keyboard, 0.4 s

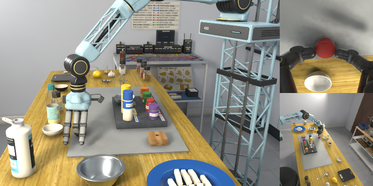R -239 524 1083, 1 100 0, -2 0 -100, 37, tips 0 -34 158, 30 120 161, 0 27 160, -30 119 162. Base. Camera 1455, 1 31 95, 100 -2 0

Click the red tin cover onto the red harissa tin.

> r15 x15 index 0 -7 6 ring 0 -10 7
